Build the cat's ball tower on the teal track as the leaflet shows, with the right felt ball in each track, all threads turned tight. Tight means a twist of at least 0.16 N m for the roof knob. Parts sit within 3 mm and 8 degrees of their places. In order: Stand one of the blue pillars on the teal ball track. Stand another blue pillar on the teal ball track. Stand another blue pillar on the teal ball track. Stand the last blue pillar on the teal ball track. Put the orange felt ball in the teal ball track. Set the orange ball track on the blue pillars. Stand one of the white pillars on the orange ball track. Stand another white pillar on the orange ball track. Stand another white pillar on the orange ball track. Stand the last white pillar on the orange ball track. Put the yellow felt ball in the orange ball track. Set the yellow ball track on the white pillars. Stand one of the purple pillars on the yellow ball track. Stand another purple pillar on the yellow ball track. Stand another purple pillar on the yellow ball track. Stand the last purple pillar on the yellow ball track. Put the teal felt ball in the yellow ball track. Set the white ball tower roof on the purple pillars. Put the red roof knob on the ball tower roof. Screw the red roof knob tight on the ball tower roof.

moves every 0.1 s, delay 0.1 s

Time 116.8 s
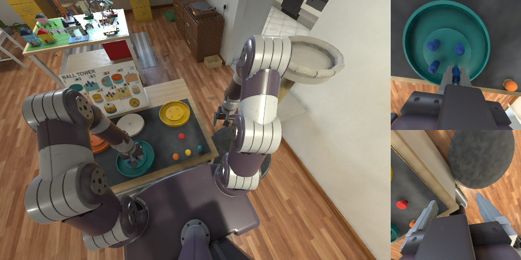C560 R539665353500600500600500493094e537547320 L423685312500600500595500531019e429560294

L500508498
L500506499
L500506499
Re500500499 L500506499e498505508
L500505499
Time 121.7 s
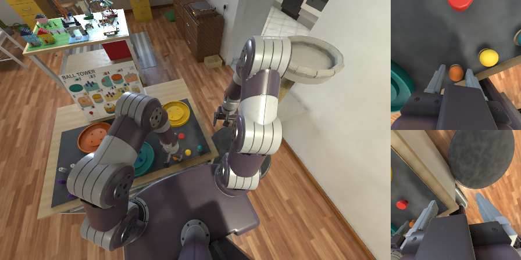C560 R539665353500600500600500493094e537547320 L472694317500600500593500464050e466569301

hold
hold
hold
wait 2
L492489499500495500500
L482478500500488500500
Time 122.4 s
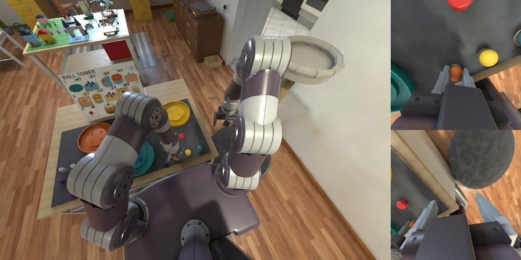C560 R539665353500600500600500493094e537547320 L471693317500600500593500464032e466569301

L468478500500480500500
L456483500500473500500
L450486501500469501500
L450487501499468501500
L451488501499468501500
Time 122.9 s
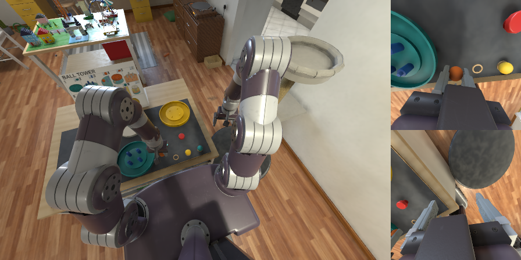C560 R539665353500600500600500493094e537547320 L452684319501600501600499507032e452561298

L451488501500469501500
L450487501500469501500
L449487501499468501500
L447487502499468501500
L447487502499468501500
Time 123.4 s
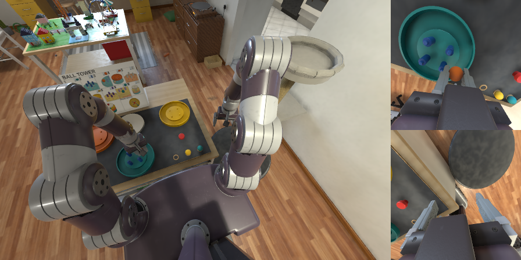C560 R539665353500600500600500493094e537547320 L426677320501600500580499561032e434556294

L447488502500469501500
L447491501499470501500
L452501501499473501500
L460511501500477501500
L476518500500484502500
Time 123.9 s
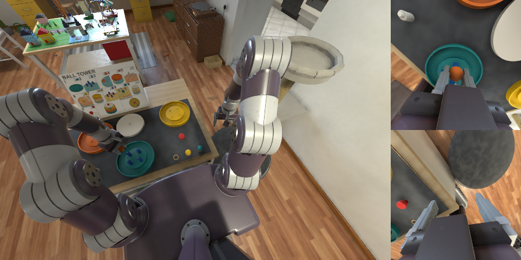C560 R539665353500600500600500493094e537547320 L399674321501600500538500592032e418557290

L491520499500491502500
L500513499500496501500
L501504499
hold
hold
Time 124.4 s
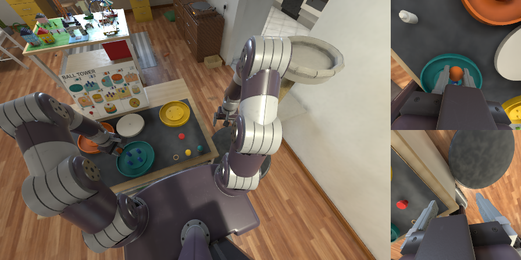C560 R539665353500600500600500493094e537547320 L395681321500600500526500596032e413563293

hold
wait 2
L500499500
hold
L501500500
hold
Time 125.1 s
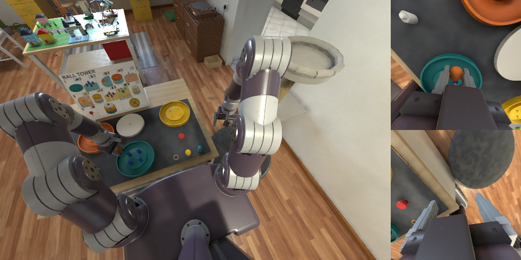C560 R539665353500600500600500493094e537547320 L395681321500600500526500596032e413563293

hold
hold
L500509498
L500519498
L500522498
L500519498
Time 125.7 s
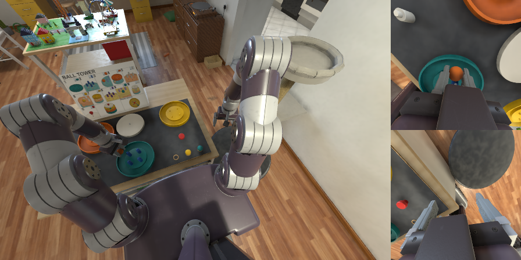C560 R539665353500600500600500493094e537547320 L395685321500600500526500596032e412566295

L500513499
L500508499
L500505499
hold
L501501499
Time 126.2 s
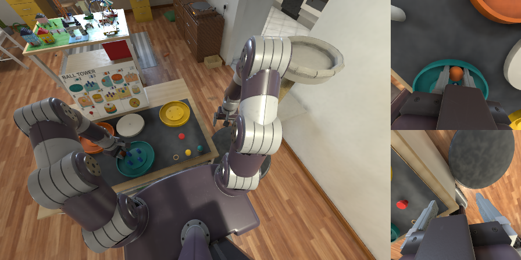C560 R539665353500600500600500493094e537547320 L395692321500600500526500596032e410571297

L501500499
hold
hold
L502500499500500500510
L503499499500500500507
L502499499
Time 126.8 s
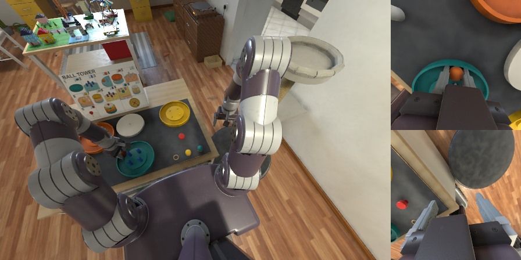C560 R539665353500600500600500493094e537547320 L396693321500600500526500596042e410572298

hold
hold
hold
hold
L499485501500501500500
L497473503500504500495
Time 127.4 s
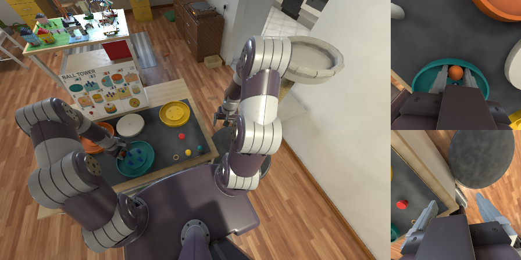C560 R539665353500600500600500493094e537547320 L396692320500600500527500596039e411571297

L492473510500514500500
L486482518500524500495
L481490524500529499500
L479495525500530499496
L479497526501530500500
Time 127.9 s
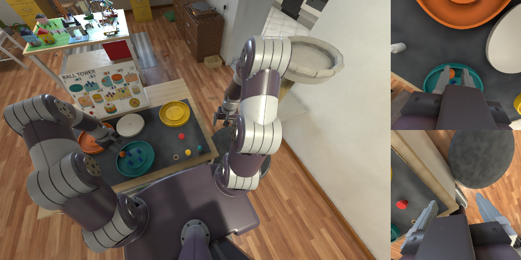C560 R539665353500600500600500493094e537547320 L390682328500600500554500584030e411567296

L480498525501529500497
L480499525500529500500
L480500525501530501500
L480501525501530501500
L481500524501528500500
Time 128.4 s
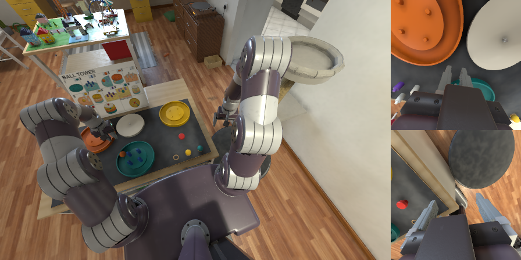C560 R539665353500600500600500493094e537547320 L379681342501600499590500543023e407576301

L484500520501523500500
L488500514501518501500
L494499507501510501500
L498499502
L500499500
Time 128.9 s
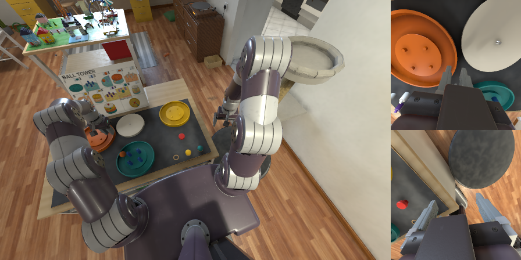C560 R539665353500600500600500493094e538547320 L372682351500600499600500507023e404584304

hold
hold
hold
L501510499
L501520499
L500522498
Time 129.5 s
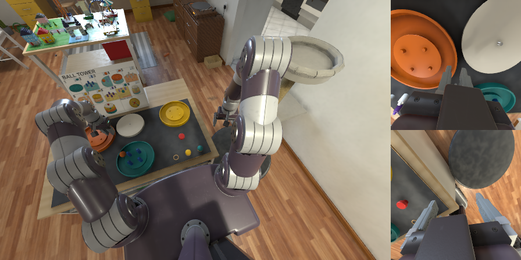C560 R539665353500600500600500493094e537547320 L372685351500600500600500507023e403585305

L500518498
L500512499
L501507499
L501504499
hold
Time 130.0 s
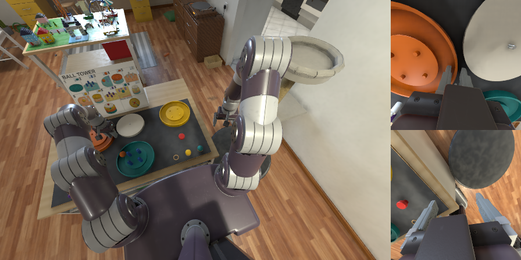C560 R539665353500600500600500493094e538547320 L372692351500600500600500507023e402592306

L500500500
L500499500500500500477
L500499499
hold
hold
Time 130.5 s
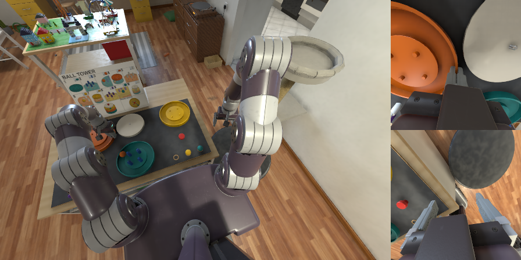C560 R539665353500600500600500493094e538547320 L372693351500600500600500507005e402592306

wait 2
L500485499
L502469499
L508457496500499501500
L518456490500497501500
L531466484500496500500
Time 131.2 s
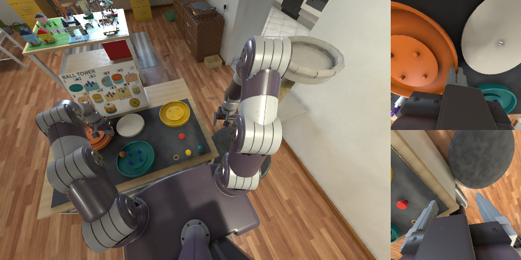C560 R539665353500600500600500493094e538547320 L373685350501600500600499507005e405583304

L541479479499496500500
L547490476499497500500
L548495475499498500500
L548498474499498500500
L548499474
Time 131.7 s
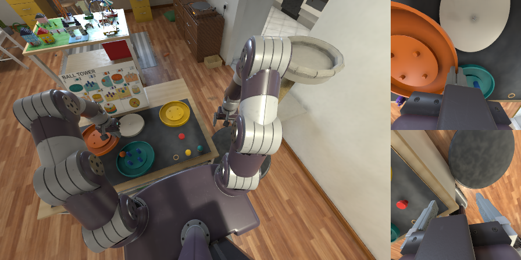C560 R539665353500600500600500493094e537547320 L394673340500600501599500514005e416565298

L549499474
L548499475
L548499475
L548499475499502499500
L545499476499503500500
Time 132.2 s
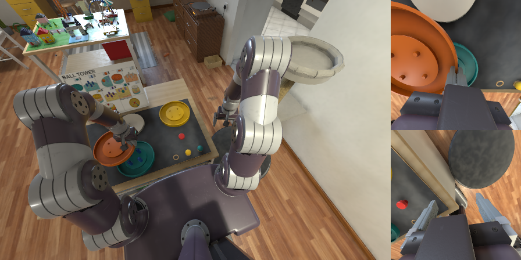C560 R539665353500600500600500493094e537547320 L419673328500600500599500515005e430556294

L541499477500504500500
L532499482500504500500
L523499486499503499500
L512499492
L504499496500501500500
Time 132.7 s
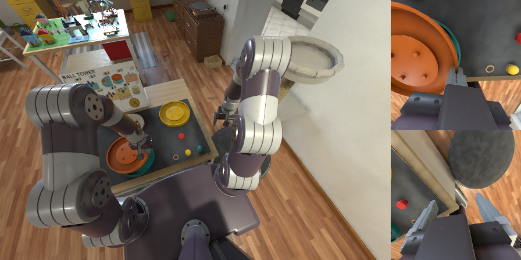C560 R539665353500600500600500493094e537547320 L438673318500600500600500509005e440553291

hold
L500499499
hold
L500499499500500501500
hold
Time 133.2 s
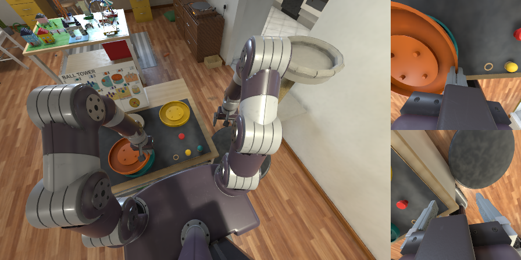C560 R539665353500600500600500493094e537547320 L439674317501600500600499508005e441552290

hold
hold
L500504501500499502500
L501509502
L502510501
L501506500
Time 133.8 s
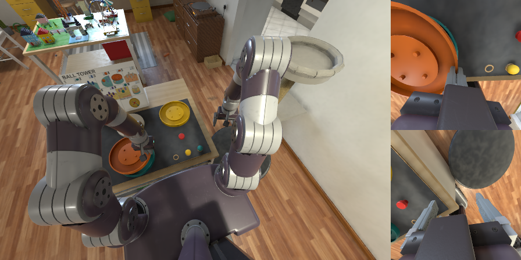C560 R539665353500600500600500493094e537547320 L440675318499600500600501509005e442554292

L499504499
L499503499
L499503499
L500504499500500501500
L500505499
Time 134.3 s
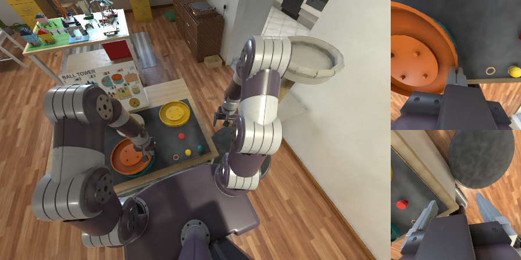C560 R539665353500600500600500493094e537547320 L440679318499600500600501509005e442557294

L500504498500500501500
L499502498
hold
hold
L500500499500500500511
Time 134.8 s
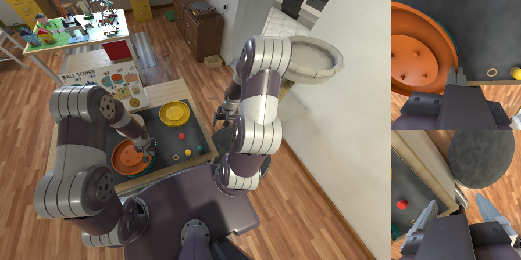C560 R539665353500600500600500493094e537547320 L440681318498600500600502509005e442558296

L500499499
hold
hold
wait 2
L497485499500499500500
L491471498500496499503
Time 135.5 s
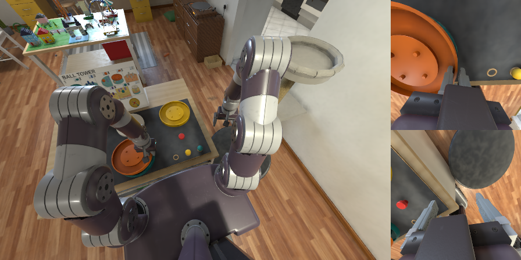C560 R539665353500600500600500493094e537547320 L440681318498600500600502509016e442558296

L474473495500490499500
L457483493500483499503
L446494492500480499500
L444500492500479500503
L444503491500479501500
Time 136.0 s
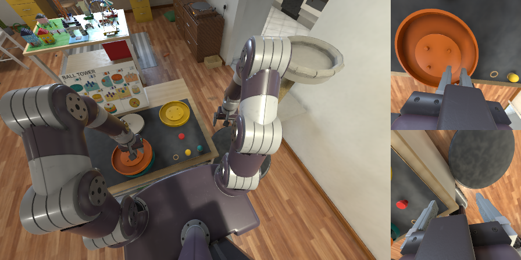C560 R539665353500600500600500493094e537547321 L424671316501600500595499530023e432551288

L444503491500480501503
L444503490499481501500
L444503491499482501503
L444503491500483501500
L444504491500484501503
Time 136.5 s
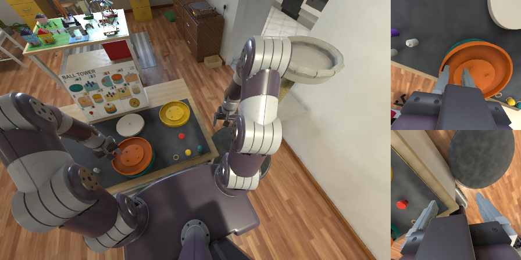C560 R539665353500600500600500493094e537547320 L394673312501600500579499561032e414555285

L443504491500485502500
L444504491500487502500
L443503491500488501500
L444503491500489501500
L444504492500489501500
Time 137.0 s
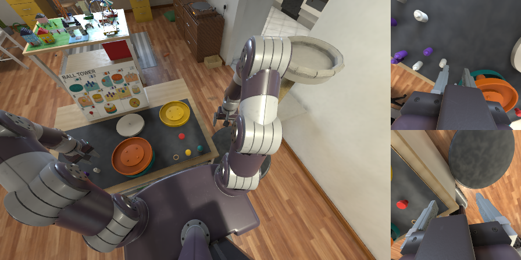C560 R539665353500600500600500493094e538547320 L368675308501600500562499578035e398563281

L444504492500490501500
L447505492500491501500
L452507492500492502500
L467512494500495502500
L483515497
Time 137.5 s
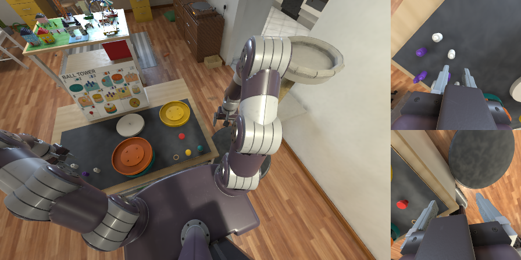C560 R539665353500600500600500493094e538547320 L337678303501600500546499589035e384577277

L494511499500499501500
hold
hold
L501499499
hold
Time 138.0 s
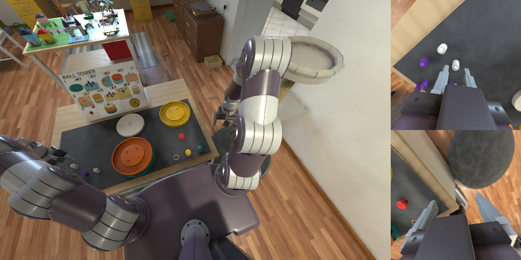C560 R539665353500600500600500493094e538547320 L332682303500600500544500590035e381583277

hold
L501510499
L501520499
L501522499
L501517500
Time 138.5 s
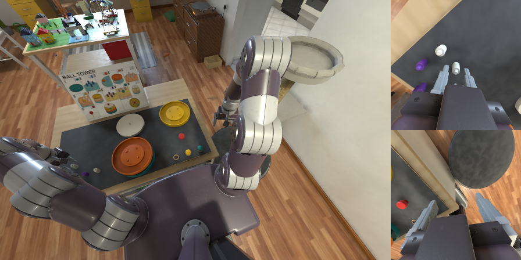C560 R539665353500600500600500493094e538547320 L332688303500600500544500590035e380586278

L501511499
L502507499
L501503499
L501502500
hold
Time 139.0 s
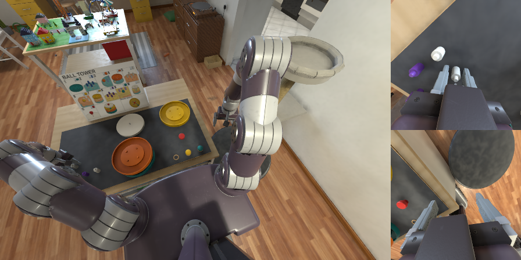C560 R539665353500600500600500493094e538547320 L332693303500600500544500590035e379591278

hold
L501499499500500501465
hold
hold
hold
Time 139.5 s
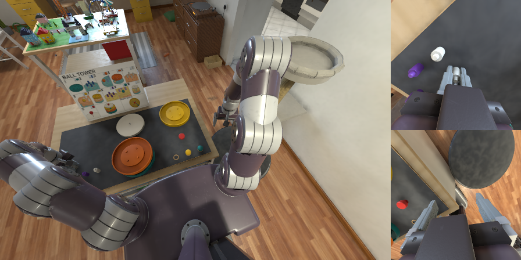C560 R539665353500600500600500493094e538547320 L333694303499600500544500590019e379591278

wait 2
L508487501500502500500
L518476504500503500500
L534474507500506500500
L547479510500508499500
L552481512500510499500
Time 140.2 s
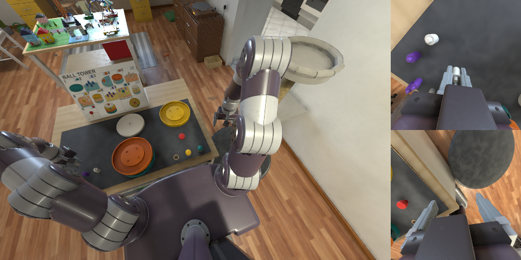C560 R539665353500600500600500493094e538547320 L342686305499600500550501587019e384581279

L553482511500510499500
L553483511500511499500
L553483511500512499500
L554483511500513499500
L553483511500514499500
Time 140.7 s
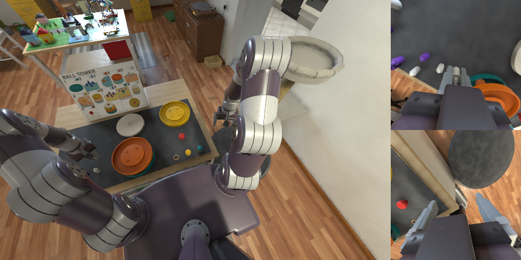C560 R539665353500600500600500493094e538547320 L370677311499600500566501575019e399565283

L553483512500515499500
L552484511500515499500
L550484511500515499500
L546485510500515499500
L537488508500512499500
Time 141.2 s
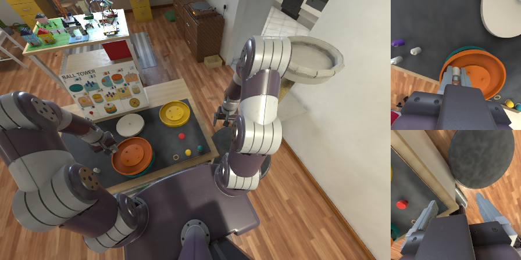C560 R539665353500600500600500493094e537547320 L396669318498600500584501555019e417555285

L527492505500509499500
L515496502
hold
hold
hold
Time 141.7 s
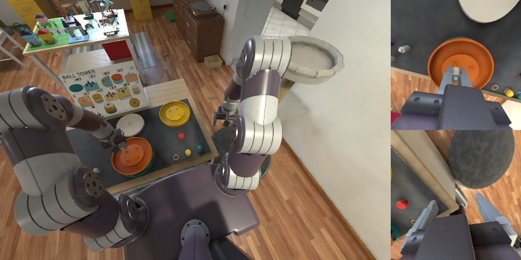C560 R539665353500600500600500493094e537547320 L406666320499600500589501546019e424551285

hold
hold
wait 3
L499508498
L499516497
L499518498
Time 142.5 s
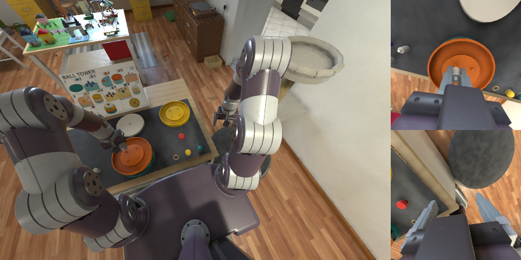C560 R539665353500600500600500493094e537547320 L406668320499600500589500546019e423552286

Re500500499 L500514498e494508511
L500511498
L500507499
L500506499
L500506499
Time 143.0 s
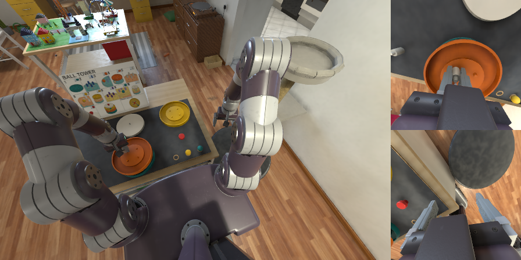C560 R539666353500600500600500493094e537548320 L406676319499600500589500546019e421557291

L500506499
L500504499
L500502499
hold
hold
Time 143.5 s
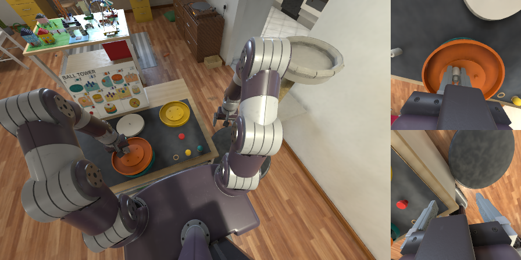C560 R539666353500600500600500493094e537548320 L405678320499600501589500546019e420559292

L500500499500500500510
L500499499
hold
hold
hold
hold
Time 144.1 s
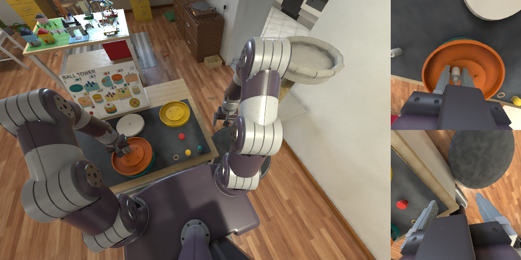C560 R539666353500600500600500493094e537548320 L406678319499600500589500546029e420558292

L500485500
L497472499500499500500
L484469495500495500500
L468476492501490500503
L456489491501486501500
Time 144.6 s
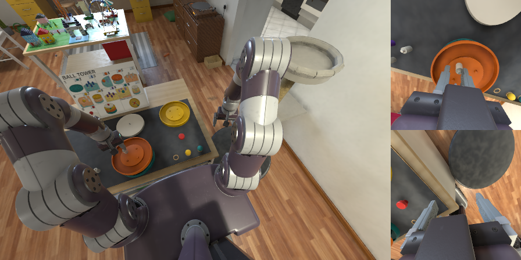C560 R539666353500600500600500493094e537548320 L401668318499600501587500550029e421553287

L450501489501485501500
L449509488501485501500
L449511488502486502500
L449511488502487503500
L449510488501488503503
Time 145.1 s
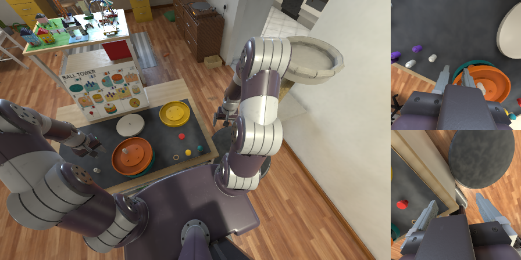C560 R539666353500600500600500493094e538548320 L375670313497600504571499570032e408556282

L449511488501488502500
L449511488501489502500
L449511488501490503500
L449511488501490503500
L449511488501491503500
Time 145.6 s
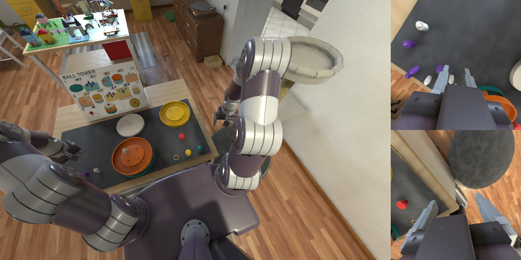C560 R539666353500600500600500493094e538548320 L348676307494600504555500583035e393567279

L450511487501492503500
L453511488501493503500
L457510490501493503500
L465507492501495502500
L475505494501496502500
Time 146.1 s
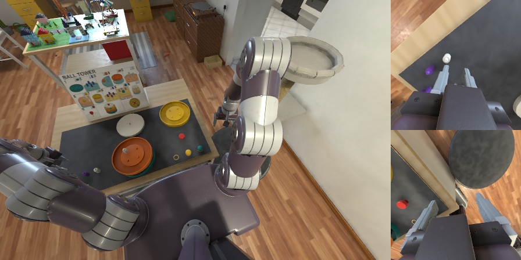C560 R539666353500600500600500493094e538548320 L324681302490599505544500590035e381582275

L487502496
hold
hold
hold
L501499499
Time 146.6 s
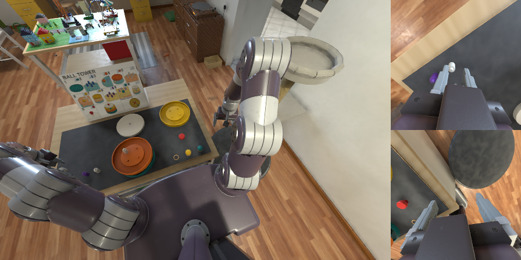C560 R539666353500600500600500493094e538548320 L319682301489599505541500591035e377587274

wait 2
L500501496
L500504494500499500500
L500509493
L500514494500499500500
L500516496
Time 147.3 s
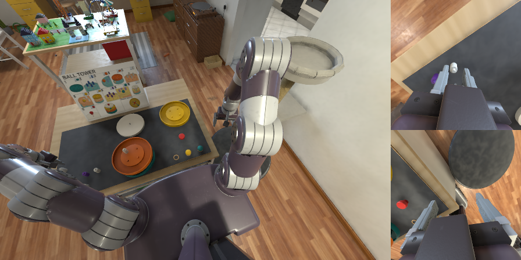C560 R539666353500600500600500493094e538548320 L319685299489599505541500591035e377588273

L501516498
L501512499
L501508500
L500504500
hold
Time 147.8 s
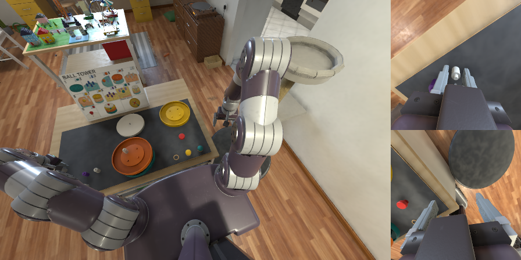C560 R539666353500600500600500493094e538548320 L319692298489599505540500592035e375593273

L501500499
L502499499500500500465
hold
L501499500
hold
